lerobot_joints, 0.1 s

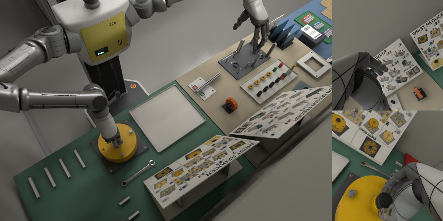R joints 110 71 -107 126 -115 66 -83, 532 -217 104, 0 -1 -100, 98 -21 0, 30, tips 15 26 134, 26 73 136, 7 73 135, -11 46 60. L joints 80 83 -34 110 88 -98 45, 591 382 405, 0 0 -100, -100 0 0, 104, tips 9 10 133, 25 -112 135, 7 -113 135, -11 -113 131. Torso joints 645. Base. Camera 915 -279 1025, -35 31 -88, 60 80 4
{"right_j1.pos": 109.8, "right_j2.pos": 71.1, "right_j3.pos": -106.5, "right_j4.pos": 126.1, "right_j5.pos": -115.2, "right_j6.pos": 66.3, "right_j7.pos": -83.0, "right_grip.pos": 29, "right_thumb_x.pos": 14.6, "right_thumb_y.pos": 26.4, "right_thumb_z.pos": 133.9, "right_index_x.pos": 26.3, "right_index_y.pos": 72.8, "right_index_z.pos": 135.6, "right_middle_x.pos": 6.8, "right_middle_y.pos": 73.3, "right_middle_z.pos": 134.8, "right_ring_x.pos": -10.8, "right_ring_y.pos": 46.3, "right_ring_z.pos": 59.9, "left_j1.pos": 79.8, "left_j2.pos": 83.2, "left_j3.pos": -33.8, "left_j4.pos": 109.7, "left_j5.pos": 87.7, "left_j6.pos": -97.6, "left_j7.pos": 45.5, "left_grip.pos": 100, "left_thumb_x.pos": 8.8, "left_thumb_y.pos": 9.9, "left_thumb_z.pos": 133.1, "left_index_x.pos": 24.9, "left_index_y.pos": -112.5, "left_index_z.pos": 134.8, "left_middle_x.pos": 6.5, "left_middle_y.pos": -112.6, "left_middle_z.pos": 135.3, "left_ring_x.pos": -11.3, "left_ring_y.pos": -113.2, "left_ring_z.pos": 131.3, "t1.pos": 645.5, "forward.pos": 0.0, "left.pos": 0.0, "turn_left.pos": 0.0}

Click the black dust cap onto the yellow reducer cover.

{"right_j1.pos": 109.3, "right_j2.pos": 70.5, "right_j3.pos": -107.0, "right_j4.pos": 126.0, "right_j5.pos": -116.0, "right_j6.pos": 66.0, "right_j7.pos": -82.3, "right_grip.pos": 15, "right_thumb_x.pos": 16.6, "right_thumb_y.pos": 56.5, "right_thumb_z.pos": 123.9, "right_index_x.pos": 23.0, "right_index_y.pos": 55.9, "right_index_z.pos": 130.6, "right_middle_x.pos": 6.4, "right_middle_y.pos": 60.4, "right_middle_z.pos": 129.9, "right_ring_x.pos": -10.8, "right_ring_y.pos": 46.3, "right_ring_z.pos": 59.8, "left_j1.pos": 79.8, "left_j2.pos": 83.1, "left_j3.pos": -33.9, "left_j4.pos": 109.5, "left_j5.pos": 87.6, "left_j6.pos": -97.6, "left_j7.pos": 45.4, "left_grip.pos": 100, "left_thumb_x.pos": 8.8, "left_thumb_y.pos": 9.9, "left_thumb_z.pos": 133.1, "left_index_x.pos": 24.9, "left_index_y.pos": -112.5, "left_index_z.pos": 134.8, "left_middle_x.pos": 6.5, "left_middle_y.pos": -112.6, "left_middle_z.pos": 135.3, "left_ring_x.pos": -11.3, "left_ring_y.pos": -113.2, "left_ring_z.pos": 131.3, "t1.pos": 645.3, "forward.pos": 0.0, "left.pos": 0.0, "turn_left.pos": 0.0}
